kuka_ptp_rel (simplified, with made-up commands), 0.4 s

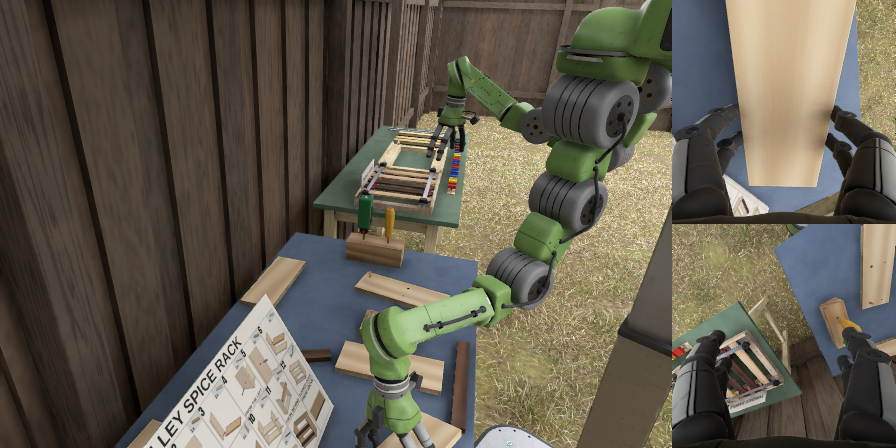R joints 5 17 73 27 120 149 23, 600 -239 365, 6 1 -100, -3 100 0, 126, tips 18 -74 147, 18 74 147, -18 74 147, -18 -74 147. L joints 75 -3 22 74 131 113 71, 133 590 59, -21 7 -98, -98 -6 20, 94, tips 18 57 148, 18 -53 147, -18 -53 147, -18 56 147. Torso joints 835. Base. Camera -160 1064 790, 63 -65 -43, -71 -70 3

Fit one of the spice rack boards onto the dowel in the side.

R: PTP_REL {A1 -0.01, A2 -0.22, A3 0.27, A4 0.03, A5 -0.09, A6 0.10, A7 -0.07}
L: PTP_REL {A1 -20.29, A2 -5.49, A3 3.00, A4 1.02, A5 -21.81, A6 6.61, A7 -2.11}
L: GRIP(78.7)
